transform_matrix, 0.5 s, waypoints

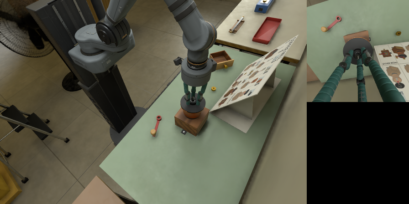R 566 49 189, -1 -1 -100, -50 87 0, 31. Base. Camera 754 -335 759, -46 40 -80, 78 61 -15
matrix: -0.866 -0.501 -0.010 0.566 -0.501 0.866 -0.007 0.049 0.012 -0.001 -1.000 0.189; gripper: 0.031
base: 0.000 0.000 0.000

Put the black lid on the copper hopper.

matrix: -0.866 -0.501 -0.009 0.567 -0.501 0.866 -0.007 0.049 0.011 -0.001 -1.000 0.186; gripper: 0.025
